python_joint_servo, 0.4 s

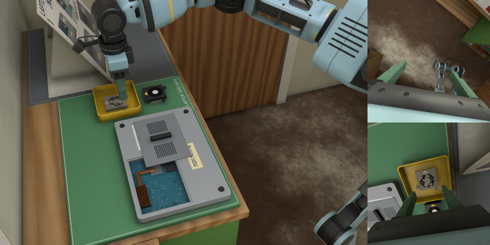R joints -19 114 42 60 110 -84 6, 521 -641 68, 1 1 -100, -32 -95 -1, 64. L joints 31 119 29 129 -53 89 -133, 351 326 200, 0 0 -100, 0 -100 0, 110. Torso joints 269. Base. Camera 840 121 716, -40 -59 -70, -81 58 -2
right.servo_j([-0.335, 1.992, 0.735, 1.044, 1.923, -1.463, 0.097])
right.gripper.move(0.064)
left.servo_j([0.547, 2.076, 0.512, 2.254, -0.921, 1.550, -2.314])
left.gripper.move(0.110)
torso.move(0.269)
base.move(0.000, 0.000, 0.000)

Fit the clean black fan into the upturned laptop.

right.servo_j([-0.041, 1.711, 0.682, 1.443, 1.691, -1.592, 0.285])
right.gripper.move(0.069)
